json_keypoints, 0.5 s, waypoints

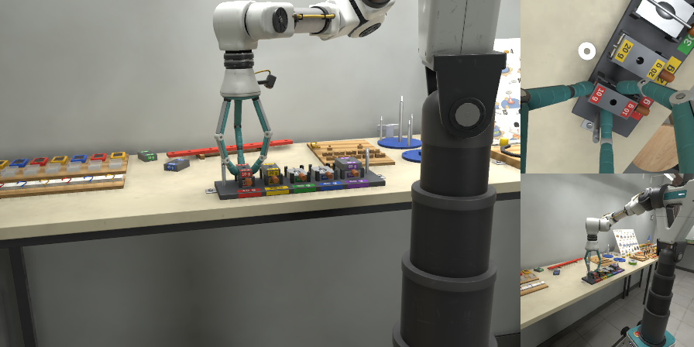R 374 -257 45, 0 2 -100, -32 95 2, 29, tips 0 -24 199, 18 9 202, -17 9 202. Base. Camera 160 837 342, 16 -95 -27, -99 -15 -3
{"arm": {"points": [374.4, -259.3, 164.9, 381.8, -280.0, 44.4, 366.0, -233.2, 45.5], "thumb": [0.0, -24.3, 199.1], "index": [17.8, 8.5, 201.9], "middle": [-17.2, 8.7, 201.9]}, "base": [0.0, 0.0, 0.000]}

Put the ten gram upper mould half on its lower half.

{"arm": {"points": [374.6, -259.1, 161.9, 382.0, -279.7, 41.4, 366.3, -233.2, 42.5], "thumb": [0.0, -24.6, 198.4], "index": [18.9, 8.5, 201.9], "middle": [-18.1, 8.6, 201.9]}, "base": [0.0, 0.1, 0.000]}
